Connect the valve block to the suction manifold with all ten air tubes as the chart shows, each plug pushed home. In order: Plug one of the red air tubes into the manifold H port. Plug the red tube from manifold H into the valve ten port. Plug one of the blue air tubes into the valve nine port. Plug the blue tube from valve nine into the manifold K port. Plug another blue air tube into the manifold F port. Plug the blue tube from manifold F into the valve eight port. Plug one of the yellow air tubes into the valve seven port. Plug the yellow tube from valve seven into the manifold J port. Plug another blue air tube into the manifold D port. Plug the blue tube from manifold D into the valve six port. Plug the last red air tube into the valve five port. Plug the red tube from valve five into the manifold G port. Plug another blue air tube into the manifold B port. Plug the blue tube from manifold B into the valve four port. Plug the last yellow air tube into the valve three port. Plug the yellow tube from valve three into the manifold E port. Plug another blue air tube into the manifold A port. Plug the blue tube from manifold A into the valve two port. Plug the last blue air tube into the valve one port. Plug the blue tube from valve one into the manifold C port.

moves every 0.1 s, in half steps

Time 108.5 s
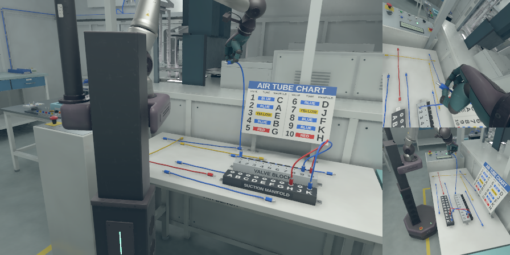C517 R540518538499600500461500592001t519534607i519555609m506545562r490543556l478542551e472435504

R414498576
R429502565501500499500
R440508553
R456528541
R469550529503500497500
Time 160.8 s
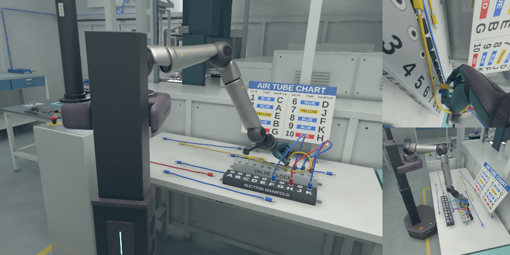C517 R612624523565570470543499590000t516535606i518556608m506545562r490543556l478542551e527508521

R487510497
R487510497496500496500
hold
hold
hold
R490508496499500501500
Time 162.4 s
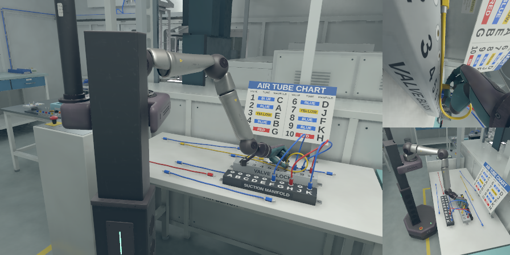C517 R611626523578555472541486590000t514536605i519556608m506545562r490543556l478542551e524520525

R487518497501500487500
R488520495509500490500
R490520494514500499500
R493520493512500508500
R494522495502500510500
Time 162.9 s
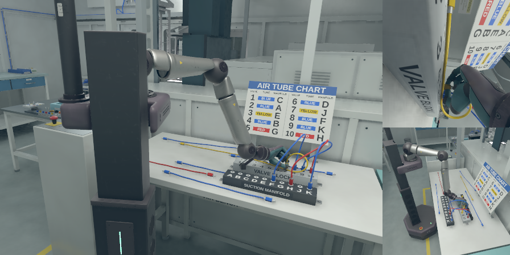C517 R611627523582552475541479589000t512537605i519557608m506545562r490543556l478542551e525523524

R493522496493500507500
R493520496490500505500
hold
R493520496496500502500
hold
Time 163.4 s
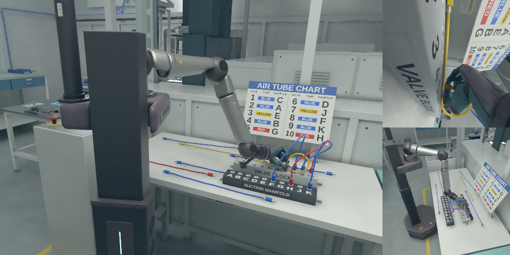C517 R611627523580553474541482590000t512537604i519557608m506545562r490543556l478542551e525523525

hold
R497504497499500501500
R493506496
R493504496496500502500
R493502496497500500500
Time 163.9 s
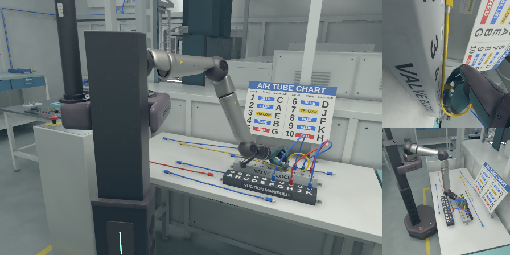C517 R611627523580554474541483590000t512537604i519556608m506545562r490543556l478542551e525522525

R493500496
hold
hold
R494504498t508523486
Rt507516491i504483489m500500503r500499502l501499501
R494506498t505502498i501498496m500499506r500497504l501499502
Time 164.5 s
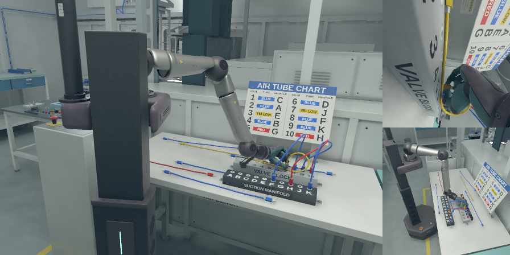C517 R611627523580553474541483590000t513536605i518557608m506545563r490543557l478542551e525522525

Rt504492501i499510499m500497509r500498506l501498507
Rt504490502i499511499m500499509r500499505
R493502499t503489503i498510500m500501507r500500504
R490496499t503491502i499504501m500502505r500500504l500499502
R484492500t504493501i500500501
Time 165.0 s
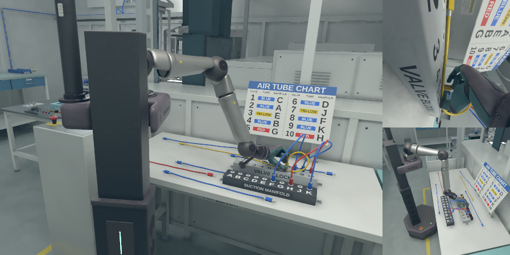C517 R610627523580553473541483590014t516527607i517569607m506543574r490540564l479539558e524522525

R472484505501500501500m500501502l500500501
R457472513503500505500i500499500m500500499
R441454525508502509500
R429440536513504519500t499502500
R416434543521508534500t498504500
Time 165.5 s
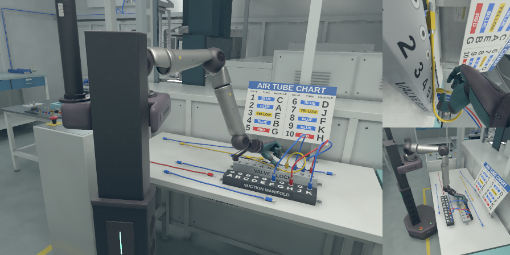C517 R601621527577559475542482589018t519522607i517568608m506544574r490540566l478539559e521511530

R409434548526510549500
R411442552531512565500
R418454550533514574500e516364413
R426470547535512581500e539390374
R436484542533508583500e562430336
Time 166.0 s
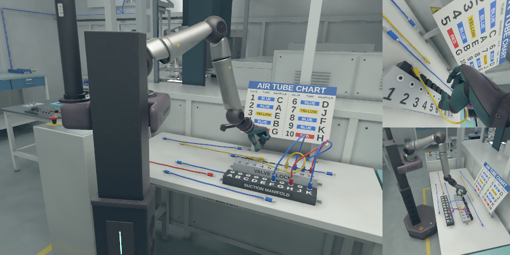C517 R582611538540590486557487581015t517526607i517568608m506544574r490540566l478539559e522483519

R453506536530504577500e580486307
R471522527526502571500
R488530516519502551500
R503526505513502533500
R506516500
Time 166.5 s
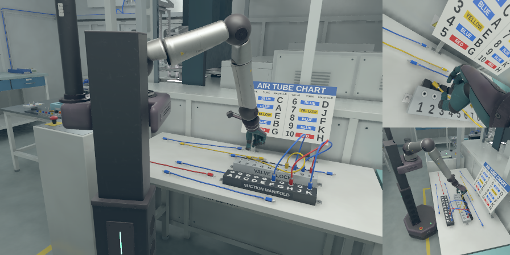C517 R573616545496600502562501579015t517526607i517568608m506544574r490540566l478539559e536488483

R501508499505500507500
hold
R499500499
hold
hold
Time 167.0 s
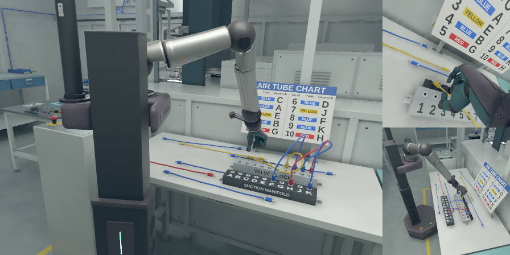C517 R574617545492600504562502579015t517526607i517568608m506544574r490540566l478539559e538492477

hold
hold
hold
hold
hold
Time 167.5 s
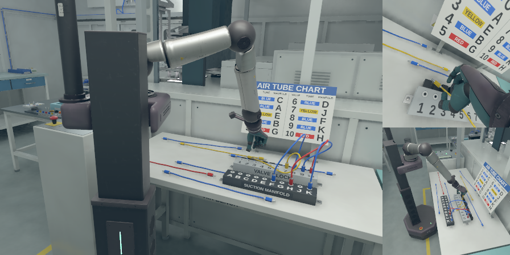C517 R574617545492600504562502579015t517526607i517568608m506544574r490540566l478539559e538492477

R501514508496508504500t500501500i500498500
R504528517492518506500t500501499i501498499
R507548528488528511500t500506497i501493497m500500498r500500498l500500498
R509558529487532512500t500502499i500497499m500499500r501500500l501500500
R507558522488526511500t501506498i501494498m500500498r500500498l501500499
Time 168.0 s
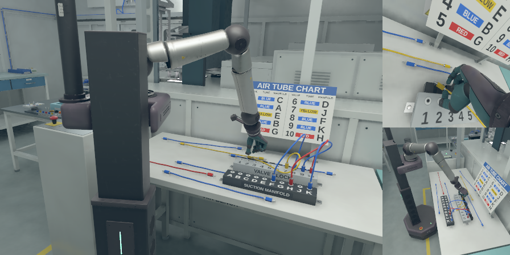C517 R575626549486599499573511567008t517530605i518563606m506543573r490540565l479539559e537494492

R504550511t500498502i499503502m500500501r500500501l500500501
R500532503t500498501l500500501
R499520499
Ri500501500
hold
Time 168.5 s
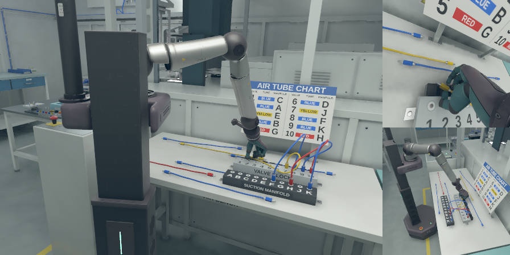C517 R575631550484599497575514564011t518529606i517565608m506543574r490540566l479539560e536500499

hold
R497502497t500504501i501495500
hold
R497504497i500495500
Rt500502500i500500499
R494502498t500502500
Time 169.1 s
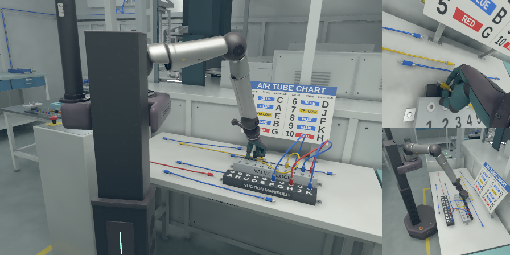C517 R576631551484599497575514564005t518532606i518562608m506543574r490540566l479539560e536500499

Rt500499500i500499499
Rt501506497i502490496m500500499r500500499l500500499
R497500497t502515491i504481490m500500497r500500497l500500497
R496498496t503521487i505477485l501500497
R495490493t502517490m500500497r500500497
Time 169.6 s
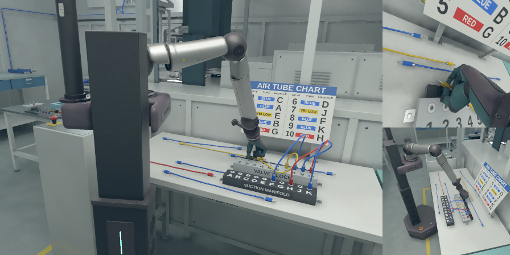C517 R576632551484599497575514564000t518538603i518561607m506543572r490540564l479539558e536500499

R494478492t502517491i505477485m500500497r500500497l501501498
R498464496t501516491i504480488m500500497l500500498
R499462499t501513493i503484492m500500497r500500497l500500498
R500464500t501509495i502489494m500500497r500500497l500500498
R499476499t501507496i501491495m500500497l500501498
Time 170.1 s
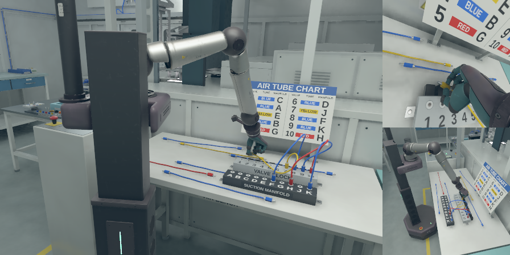C517 R575626550484599497575514564000t518536605i519558607m506544567r490540560l479540554e535495498

R499486499m500500497r500501497l500501498
Ri502492496m500500497l500501498
hold
Rm500501499r499501499l500501499
Rt501511495i501490495m500502499
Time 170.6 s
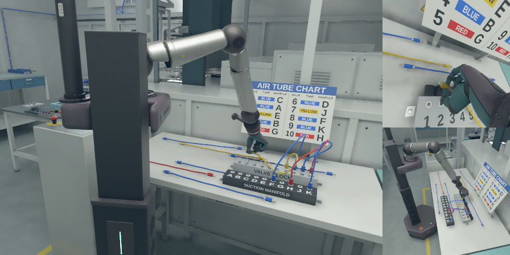C517 R575625550484599497575514564000t518535605i520558607m506544563r490541557l478541551e535494498

R497494497
R498482493499500499500r500502499
R498462485498500496500
R498428466495500490500
R498402445492498488500
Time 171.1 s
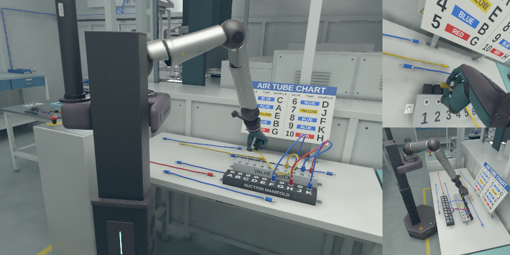C517 R575621549485599497575513564001t517536605i518558607m506545562r490543556l478542551e533488498

R499386419489498482500t502512494i502488494
R501386402484498478500t502514492i503486493
R504394386482496476500t502516490i503484491
R508402379479496473500t503519489i504483489
R513410373478496470500t503521487i504481487
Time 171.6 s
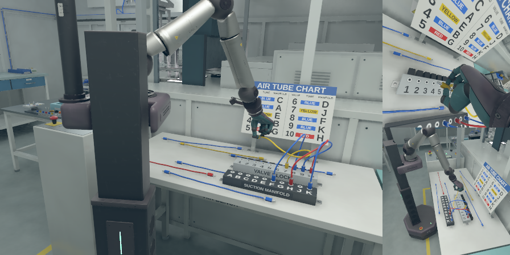C517 R577598530501599487576508565001t518536605i519557607m506545562r490543556l478542551e521464498

R519416370477496469500t504523485i505479485
R524424367475494468500
R533434363473494468500
R544446363471496466500
R554458366471496466500
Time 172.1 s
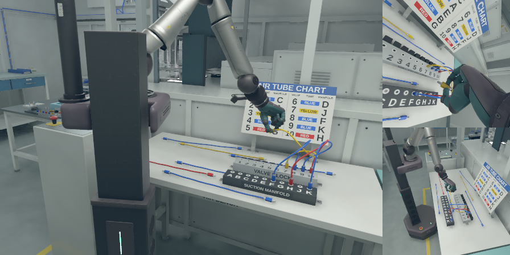C517 R584580498527591468574501567000t518537605i518557607m506545562r490543556l478542551e511454501

R566476368470496468500
R571498371470494471500
R573526375470492471500t503518489i504482489
R568552384471488472500i504483489
R558584399474484472500t503520487i504481487
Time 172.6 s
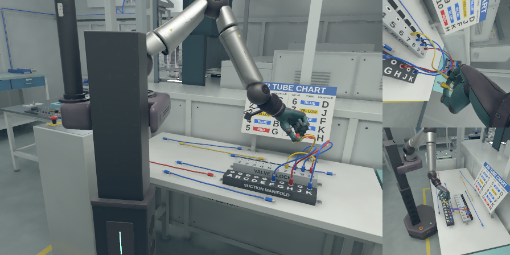C517 R599579473545576453572500570000t518537605i518558607m506545562r490543556l478542551e520467504

R547608416476482473500t503522485i505479485
R533630441479480476500
R525638466483476480500
R515632498489474482500
R514616523492474488500i505477484
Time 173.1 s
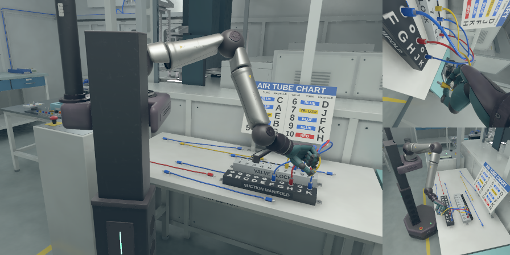C517 R609603458564559451561501580000t517537605i518558607m506545562r490543556l478542551e535501503

R511586547497476492500
R512556562498480496500
R510530567500484497500t503519489i504480488
R510516567500488500500t502515492i503484491m500500499r500501499l500501499
R509508562500490500500t501511495i502488494
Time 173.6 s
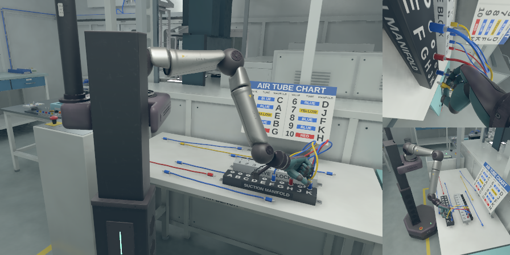C517 R612618471574554461547500588000t517536605i519558608m506545562r490543555l478542551e535514505

R509506556500492500500r500500499
R506504545500494500500m500500501
R505502534
R501500517
hold
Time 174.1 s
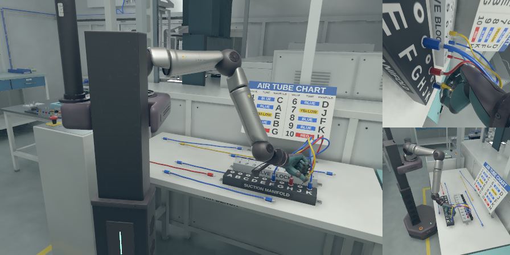C517 R614620480576554464543500590001t517536606i518557608m506545562r490543555l478543550e534515508

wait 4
R499498501
hold
hold
R500508503501498499500
R500518503
R500522503
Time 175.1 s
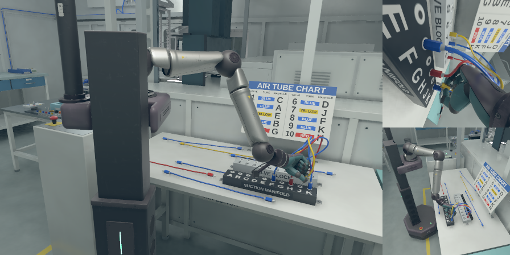C517 R615621480576554465542500591001t517536606i518557608m506546562r490543555l478543550e534516508

R499520501
R496514499
R494510500t502514492i503485491r500500501l501499501
R492508501t503517491i503483490
R489508501t504519489i504481488
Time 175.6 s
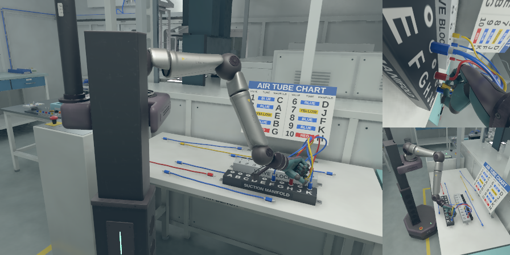C517 R615623481576554465542499591000t516536606i519557608m506546562r490543556l478542551e534518508

R486508501502500507500t504521487i504479485
R482506500504500511500t505522485i504477483
R482506500507500517500t506523485i505477483
R483498501507500517500
R482500503508500518500
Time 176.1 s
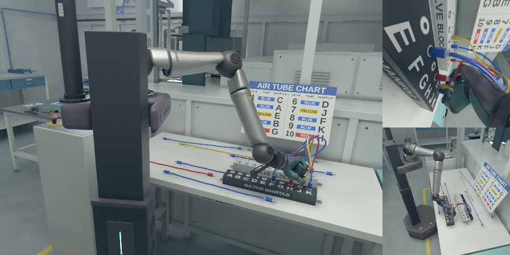C517 R613624482572561467542499591000t515537606i519557608m506546562r490543556l478542551e535515507

R479502503507500519500
R479504503507500519500
R479506503507500517500t507524483i506476482
R483508501502500507500
R486510498497500497500
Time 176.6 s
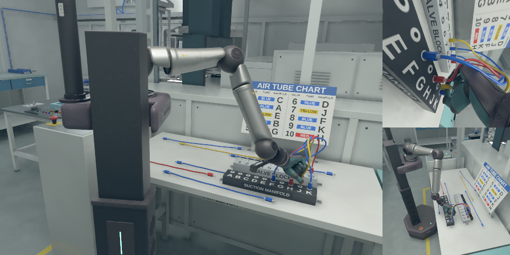C517 R611624482566569470542499591000t513537606i518558609m506546562r490543556l478542551e536511505

R487508499495500493500
R489508498
hold
hold
R489508498500500500500
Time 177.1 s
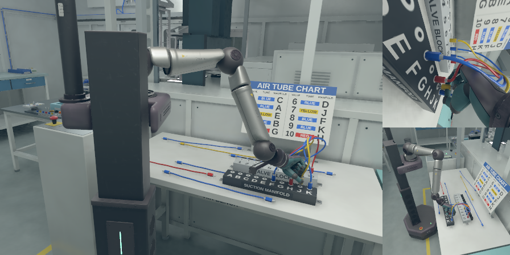C517 R611624482568566469542499591000t513537606i518558609m506546562r490543556l478542551e535513506

R489512498507500493500
R490516496513500482500
R490518496517500475500
R491520495517500472500
R493518496514498481500
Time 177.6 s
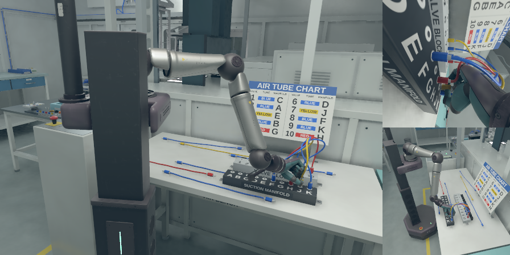C517 R611625482576559475541485590000t512537606i518557609m506546562r490543556l478542551e536519503

R493520496511498491500
R494520498503500497500
R492522501496500499500
R490524502491500495500
R489524501494500489500
